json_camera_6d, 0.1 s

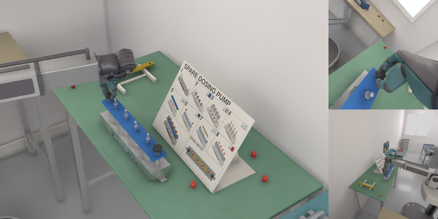R -217 -61 1809, 1 78 63, -64 -47 60, 27, tips 15 26 122, 23 68 123, 6 68 122, -9 31 76, -17 31 68. Base. Camera 1220, -1 -78 -63
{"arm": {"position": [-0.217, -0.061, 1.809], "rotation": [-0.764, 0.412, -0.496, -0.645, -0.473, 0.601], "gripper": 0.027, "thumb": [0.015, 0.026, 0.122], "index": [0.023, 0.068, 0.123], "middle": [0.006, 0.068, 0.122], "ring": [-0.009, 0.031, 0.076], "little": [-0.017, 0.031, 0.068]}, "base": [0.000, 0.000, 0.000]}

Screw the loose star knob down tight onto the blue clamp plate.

{"arm": {"position": [-0.217, -0.061, 1.809], "rotation": [-0.930, 0.239, -0.279, -0.367, -0.578, 0.729], "gripper": 0.011, "thumb": [0.019, 0.062, 0.105], "index": [0.022, 0.050, 0.118], "middle": [0.005, 0.051, 0.116], "ring": [-0.009, 0.030, 0.072], "little": [-0.015, 0.031, 0.064]}, "base": [0.000, 0.000, 0.000]}
